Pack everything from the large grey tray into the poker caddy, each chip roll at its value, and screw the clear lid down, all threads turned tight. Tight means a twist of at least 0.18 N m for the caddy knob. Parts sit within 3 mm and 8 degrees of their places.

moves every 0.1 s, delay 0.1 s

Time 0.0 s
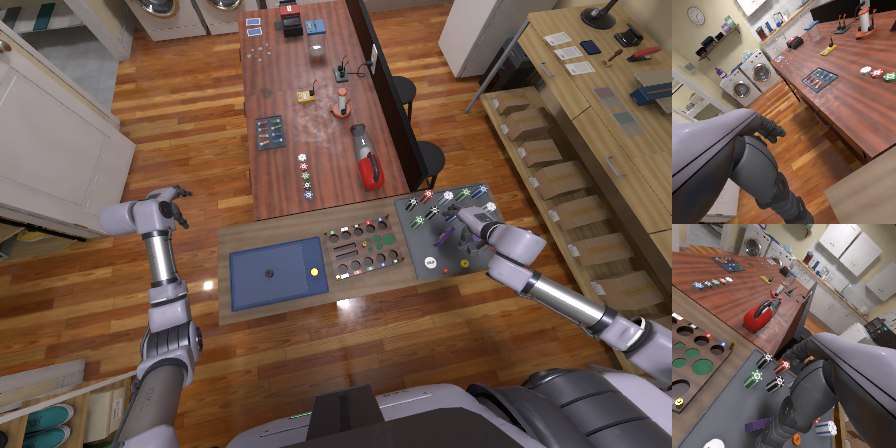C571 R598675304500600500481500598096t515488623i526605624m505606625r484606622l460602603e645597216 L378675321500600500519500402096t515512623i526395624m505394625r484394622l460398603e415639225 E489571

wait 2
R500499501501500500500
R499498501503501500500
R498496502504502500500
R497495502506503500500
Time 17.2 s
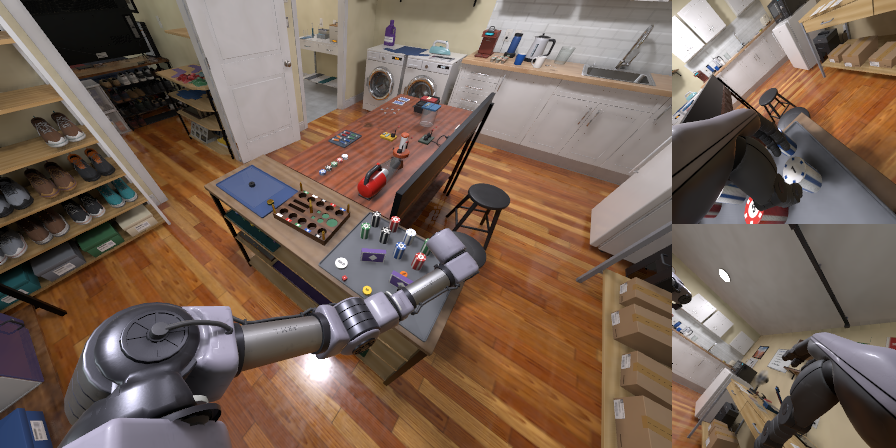C548 R564644196576547544541412523096t515488623i526605624m505606625r484606622l460602603e477625102 L593671351500600500424500435047t515484624i523423626m505422625r489460566l473462559e508627290 E559548

L500516499
L500510500
hold
hold
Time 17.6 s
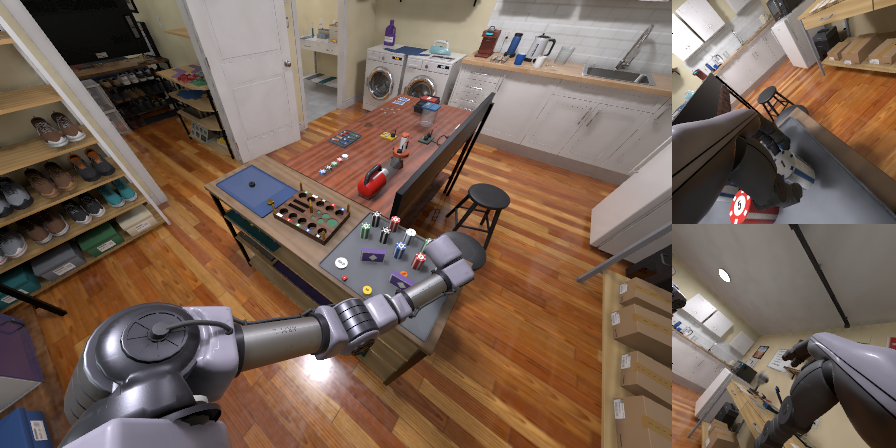C548 R564644196576547544541412523096t515488623i526605624m505606625r484606622l460602603e477625102 L593675350500600500424500435047t515484624i523423626m505422625r489460566l473462559e508627289 E559548

hold
Lt500497500i500504500m500503500
Lt500495500i499505500m500505500
Li499506500m500505500
Lt500496500i499506500m500505500
Lt500496500i499506500m500505500
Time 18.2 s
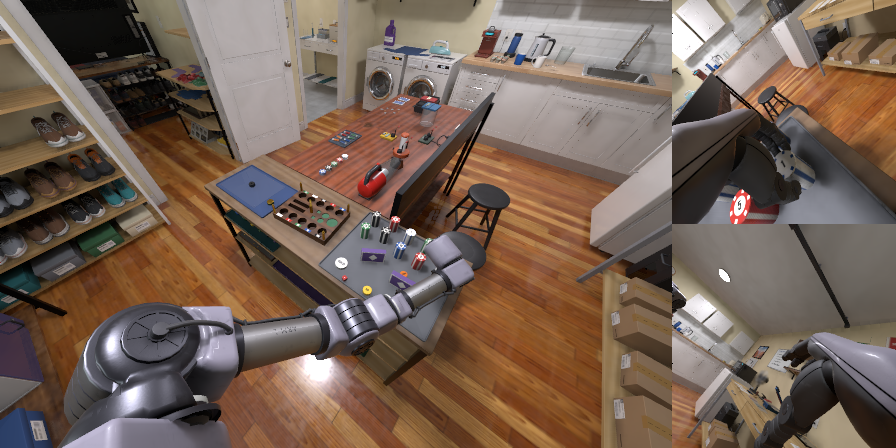C548 R564644196576547544541412523096t515488623i526605624m505606625r484606622l460602603e477625102 L593675350500600500424500435037t515480624i523428626m505427625r489460566l473462559e508627289 E559548

Li500501500m500505500
Lt500501500m500502500
Lt501494499i500505499m500502499r500500499l500500499
Lt501488498i499509498m500505498r500500497l500500497
Lt501487498
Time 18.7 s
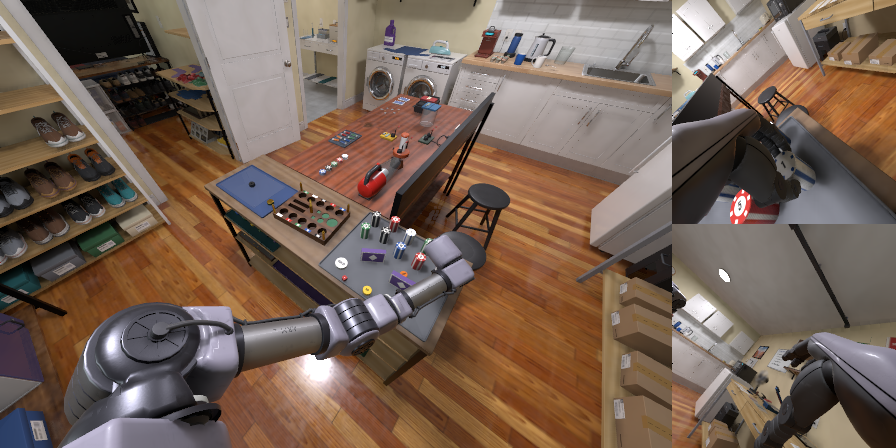C548 R564644196576547544541412523096t515488623i526605624m505606625r484606622l460602603e477625102 L593675351500600500424500435034t515479624i522430626m505430625r489460566l473462559e508627289 E559548

L500496500i499508498m500506498r500500497
L500487500r500500497l500500498
L498474502500499500500r500500497l500500498
L494461504500498500500t501485497i499509498r500500497l500500498
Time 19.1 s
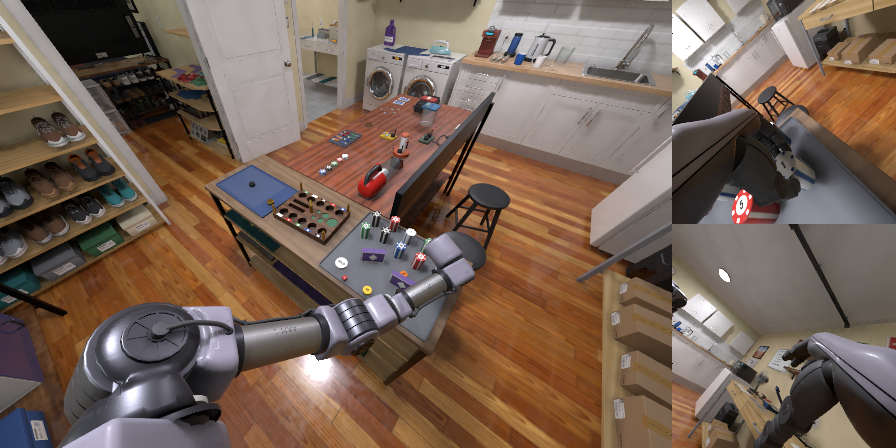C548 R564644196576547544541412523096t515488623i526605624m505606625r484606622l460602603e477625102 L593672350500600500424500435032t515478624i522431626m505431625r489460562l473462556e508627289 E559548

L484456509500496500500m500506498r500499497l500499498
L471460516500493500500t501483496i499510498m500507498l500499498
L458473523500489500500t502482496r500499497l500499498
L447485528500486500500r500499498l500499498
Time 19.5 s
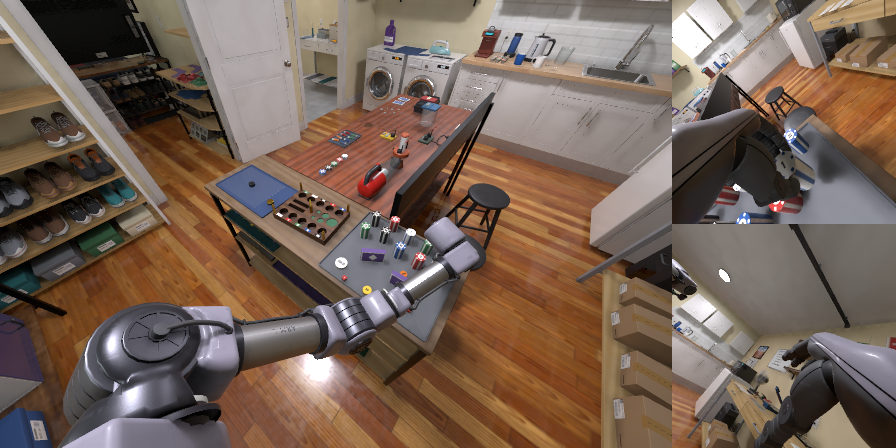C548 R564644196576547544541412523096t515488623i526605624m505606625r484606622l460602603e477625102 L583655356501600501431501427032t514478624i522431626m505431625r488459558l473461553e504630292 E559548

L442494530499485501500
L439497532499484501500
L441498532500484501500i499511497m500508497r500499499l500499499
L440498532500484500500
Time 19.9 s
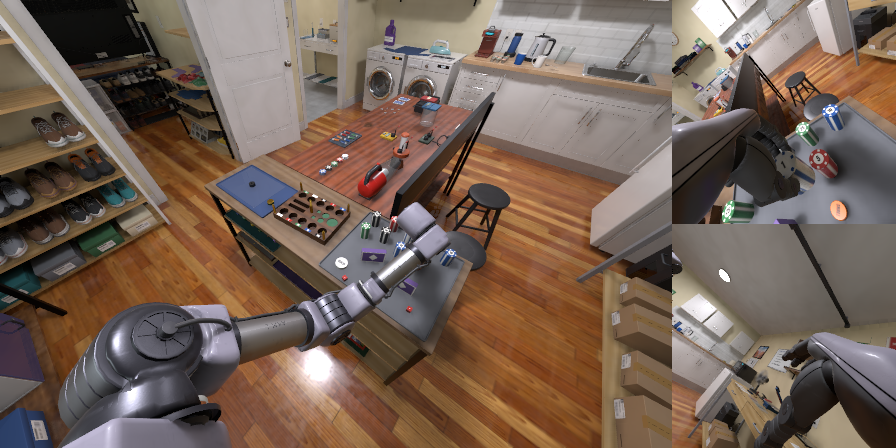C548 R564644196576547544541412524096t515488623i526605624m505606625r484606622l460602603e477625102 L562653368500600500446500416032t515478624i522431626m505431625r488458557l472460552e490638300 E559548

L441499531500485500500
L439498532500484501500
L441498531500484501500
L441498531500484500500
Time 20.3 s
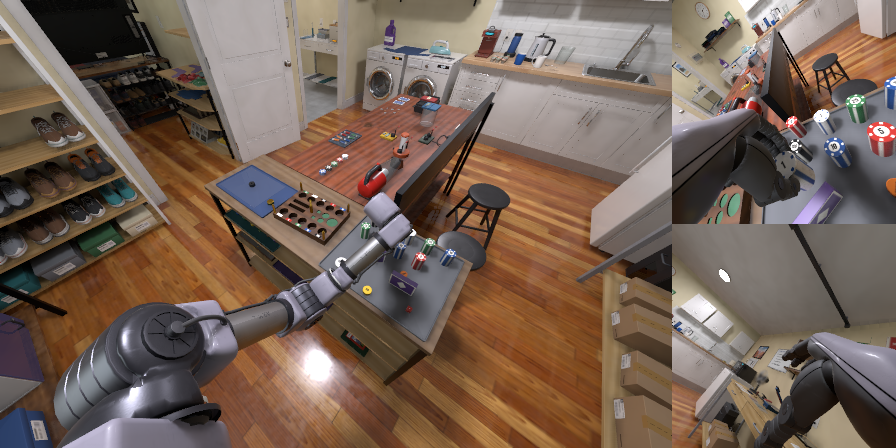C548 R564644196576547544541412524096t515488623i526605624m505606625r484606622l460602603e477625102 L538653381500600500466500406032t515478624i522431626m505431625r488457556l472460551e473641310 E559548

L440498532500485500500
L440498532500485501500
L441497531500484501500
L441498531500484501500
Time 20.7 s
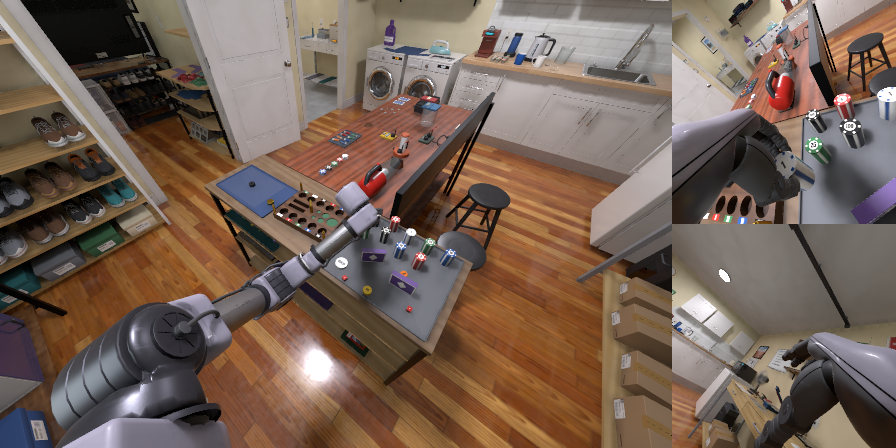C548 R564644196576547544541412524096t515488623i526605624m505606625r484606622l460602603e477625102 L514652394500600500487500401032t515478624i522431626m505431625r488457556l472460551e452638322 E559548

L441498531500484500500
L440498532500484500500
L441497531500485500500
L441497531500485500500
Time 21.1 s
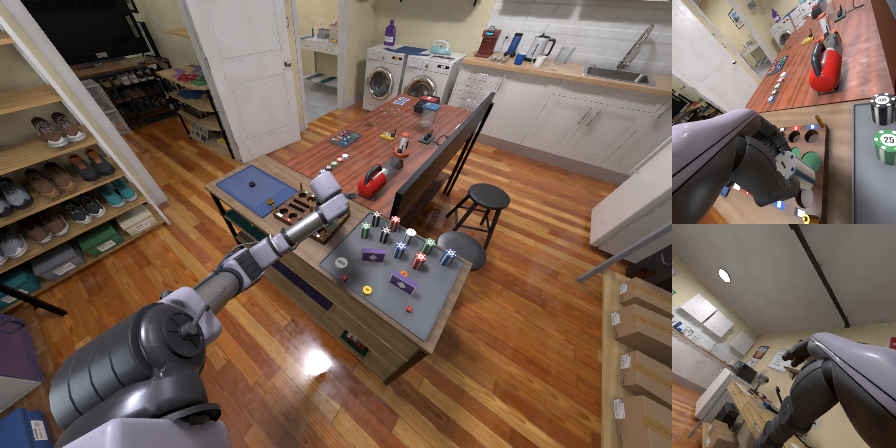C548 R564644196576547544541412524096t515488623i526605624m505606625r484606622l460602603e477625102 L490652407500600500510500401032t515478624i522431626m505431625r488457556l472460551e430627331 E559548

L440497531500484500500
L440498531500484501500
L441498531500484501500
L442498531501485500500
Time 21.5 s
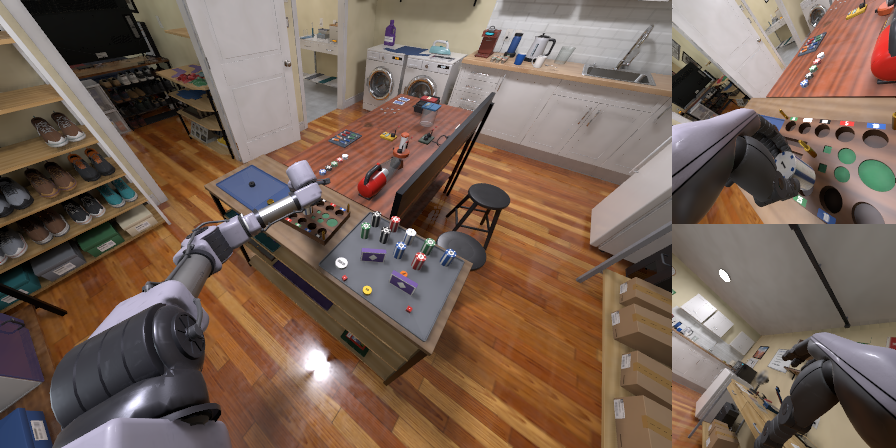C548 R564644196576547544541412524096t515488623i526605624m505606625r484606622l460602603e477625102 L465652419500600499532500405032t515478624i522431626m505431625r488457556l472460551e416612336 E559548

L446504528501486500500
L454515524501488500500
L469525516500492500500
L483530508500495501500
